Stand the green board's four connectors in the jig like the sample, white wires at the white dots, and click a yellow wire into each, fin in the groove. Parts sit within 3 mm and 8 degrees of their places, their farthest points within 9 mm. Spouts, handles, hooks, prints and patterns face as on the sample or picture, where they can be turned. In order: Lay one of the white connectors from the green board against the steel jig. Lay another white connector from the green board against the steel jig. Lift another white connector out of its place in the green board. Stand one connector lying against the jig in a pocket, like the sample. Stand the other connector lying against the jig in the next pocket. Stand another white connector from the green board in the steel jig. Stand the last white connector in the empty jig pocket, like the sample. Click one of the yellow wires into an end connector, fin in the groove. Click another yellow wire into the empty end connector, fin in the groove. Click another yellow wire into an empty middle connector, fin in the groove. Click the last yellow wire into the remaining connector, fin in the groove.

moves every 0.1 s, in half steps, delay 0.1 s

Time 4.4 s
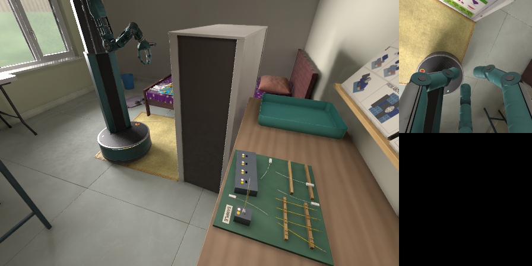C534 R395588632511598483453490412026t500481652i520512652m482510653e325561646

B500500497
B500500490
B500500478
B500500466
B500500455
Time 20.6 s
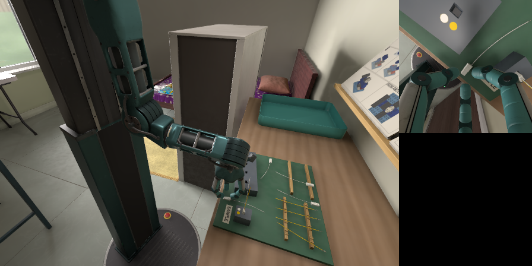C534 R526632356503600499490499400025t500479653i518510653m482510653e462562363

R498498502500548502500
R496496500502548502500
R496496500502548502500
R498498500500544502500
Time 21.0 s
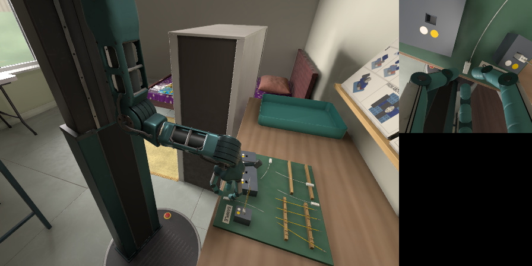C534 R526631357501600499460499409025t500479653i518510653m482510653e457562365

R498498500500528500500
hold
R500500500
hold
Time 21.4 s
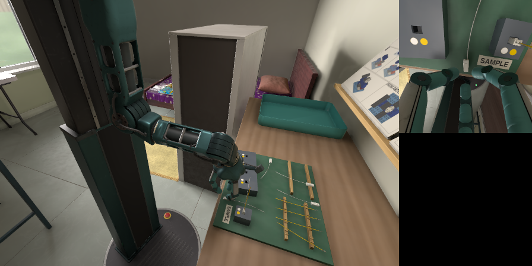C534 R525630357500600500437500422025t500479653i518510653m482510653e453562366

R500504500
R500518500500498502500
R500530498
R502528498
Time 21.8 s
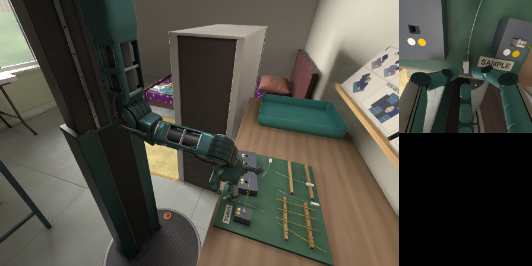C534 R525633357499600500438499422025t500479653i518510653m482510653e454562366

R502520498
R500510500
hold
hold
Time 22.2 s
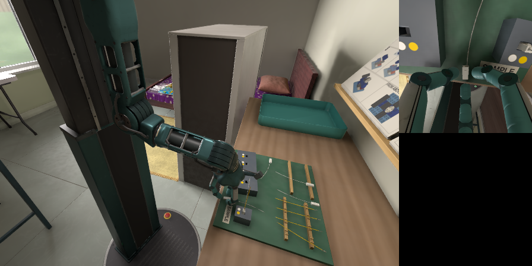C534 R526637356499600500438499422025t500479653i518510653m482510653e455562365

R500500500
R500502500t500503500i497498500m503498500
R500506500t500506500i495497500m505497500
R500508500502498498500
R500506500t500505500i495497500m505497500
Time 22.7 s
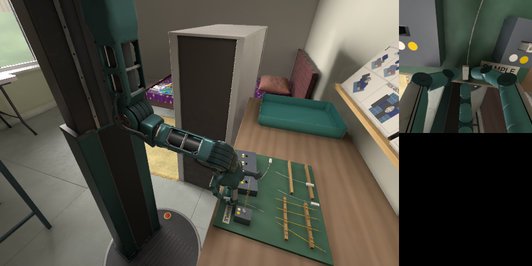C534 R525637356499600500438499422022t500481653i517510653m483510653e455562365

Rt500505500i495497500m502499499
Rt500505500
Rt500502499i498499499m506497497
Rt500504497i494497496m511494495
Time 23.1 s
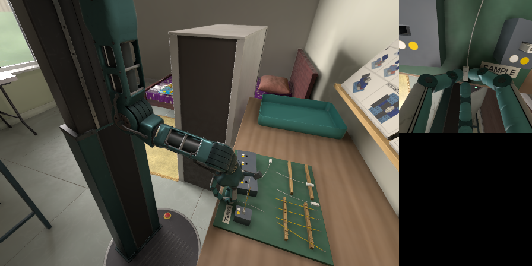C534 R526637356501600500438501421014t500487653i512507653m484509654e455562365

Rt500505497i493496496m512493495
hold
Rm510494495
hold
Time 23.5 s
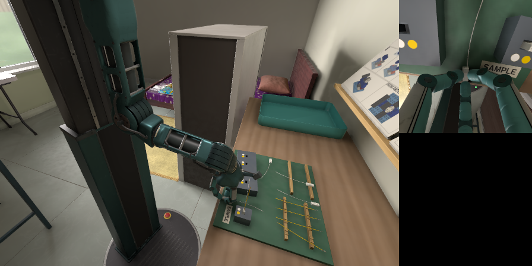C534 R525638357500600501438501421011t500488652i511506652m486508654e455562365

hold
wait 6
R504478500
R504452502498498498500
R507446510494484496500
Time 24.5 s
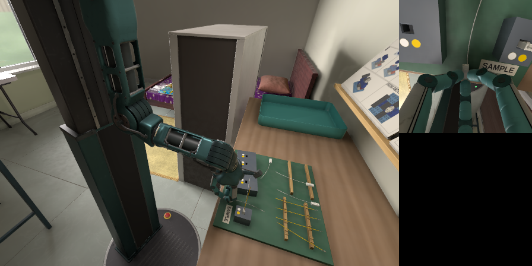C534 R526634357501600500438501421003t500490651i508505651m492505650e455562365

R511458517490466495500t500502499m503498499
R513474523487456491500t500499501i502501502m498501502
R509490516492470492500t500502501i499500502m500500502
R504498506m501499502
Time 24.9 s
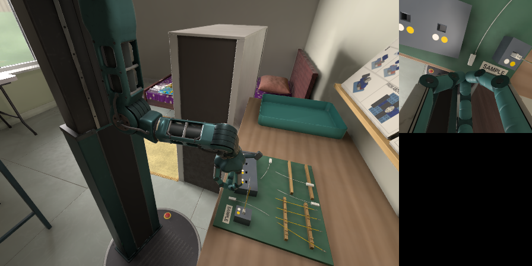C534 R528626360507600494459497409002t500490651i508505651m492504651e454562366

R502500500t500503501i497498501
Rt500504500i496498500m504498500
R500500500500500500500t500502499i497498498m503498498
R502502498500488500500t500500499i499499498m501500498
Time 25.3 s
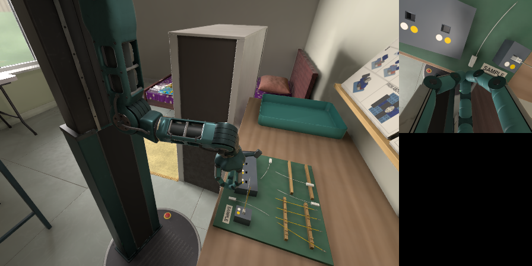C534 R528626360507600493460497408000t500492653i507504654m493504653e454562365

R506506494500472502500t500494499i505503499m495503499
R510508491500462502500t500489500i509505500m490505500
R509508489500460502500t500489500i510506500m490506500
R509510489500458502500
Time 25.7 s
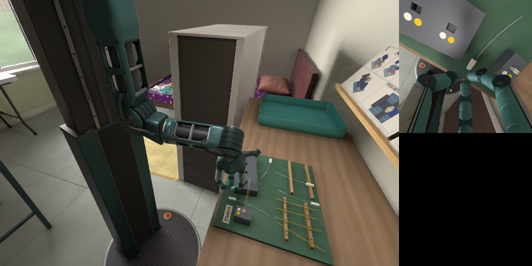C534 R530628359508600495481496402013t500484653i512507652m487507652e458562364

R508510492500458502500
R508508492500460504500
R508508492500462504500
R506518494500468502500
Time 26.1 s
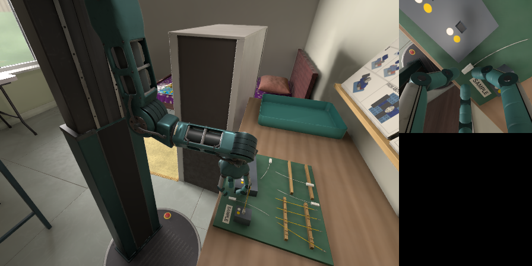C534 R531630357507600497512496401025t500480652i518510652m482510652e466562362

R506530494500476502500
R504532496500486500500
R502528498
R500518500
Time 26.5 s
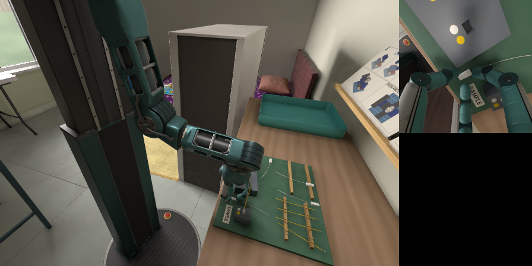C534 R532636356507600499527497404025t500480652i518510652m482510652e472561360

hold
R498502500
R498502500500500502500
hold
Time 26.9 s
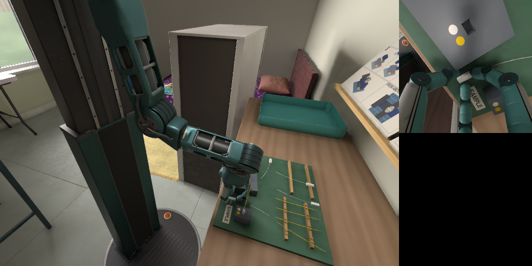C534 R532637356507600498527496404024t500480652i517510652m482510652e472561360

hold
Ri501501501
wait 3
R498502500500498500500t500503500i498499501m503498500
R498504498500494502500t500503499i497498499m503498499
R494504498500490502500t500506498i493496497m507496497
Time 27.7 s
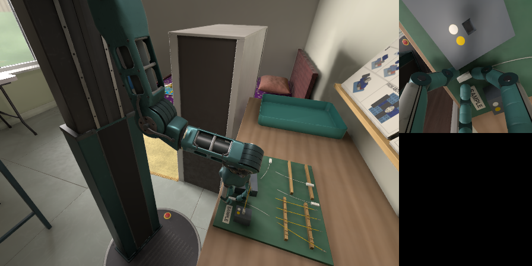C534 R532637356507600498528496404024t500480652i517510652m482510652e473561360

R490504499500486502500t500509496i490494495m510494495
R488502499500484500500
R488500499500482500500i495497498
R486500499500482500500t500500501i501501502m500500501
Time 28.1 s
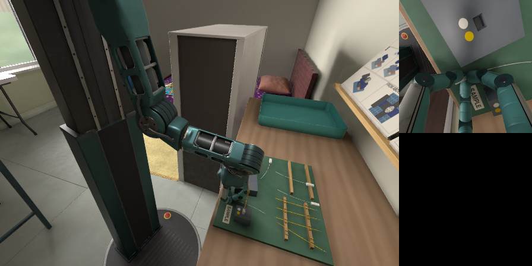C534 R531637356507600499537497407005t500488650i508505648m490506649e473561359

R488500499500482500500i502501501m501500500
R490500499500484500500t500501500i500500501m502499499
R492502498500488500500t500501500m501499500
Ri501500501m500500501
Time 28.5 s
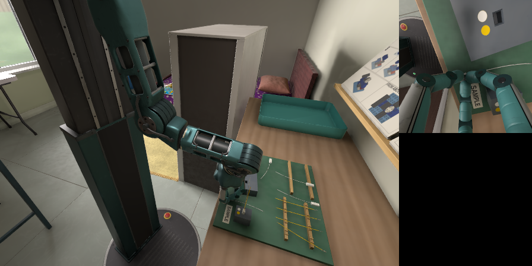C534 R528637356507600500549497413005t500488650i508505649m490506649e472561360

Rt500499501i503501502m499501502
Rt500498501i504502502m498501502
Rm498501501
R502498500t500498501i503502501m498501501
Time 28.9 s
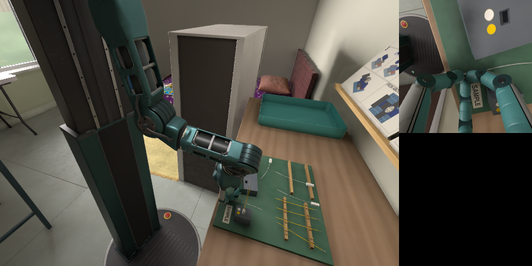C534 R527637355507600500551497414006t500488651i509505650m490506650e472561360

R500484500500502500500t500498501m498501501
R500472500500508502500t500497501i503502501m498501501
R498476500500526502500t500497501i503502501m497502501
R498488500502544502500
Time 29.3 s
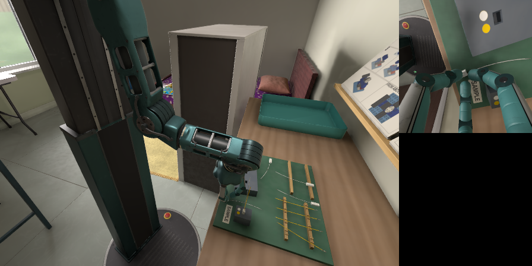C534 R527633355506600500547497412013t500485652i513507651m487507652e471561360

R498496500502540502500
R500498500500520500500
hold
R502500500500500500500
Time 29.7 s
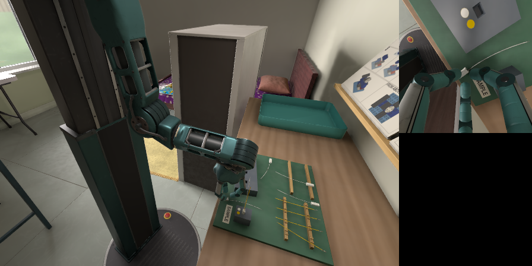C534 R527632355505600499526498403017t500484652i514508652m485509652e468562361

hold
R500500500
R500500500
R498498500500514500500
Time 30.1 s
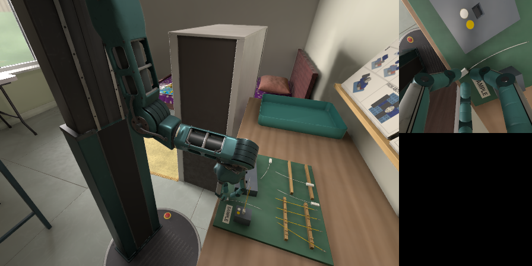C534 R527632355505600499526498404017t500484652i514508652m485509652e468562361

R498496500502532502500
R496496500502544502500
R498496500502546502500
R496496500502546502500
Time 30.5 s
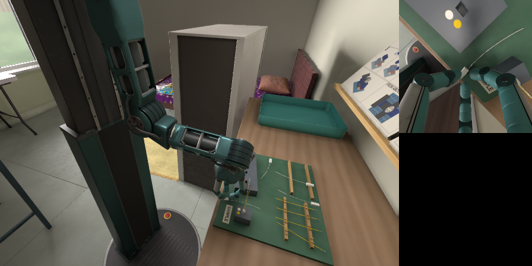C534 R526632355504600499502499400017t500484652i514508652m485509652e465562362

R498496500502546502500
R498498500500544502500
R498496500500544502500
R498496500502546502500
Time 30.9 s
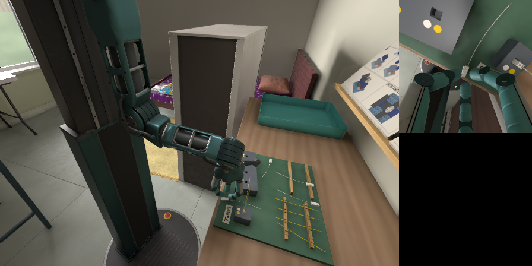C534 R526631355501600499468500405017t500484652i514508652m485509652e460562363

R498496500502544502500
R498498500500532502500
hold
hold
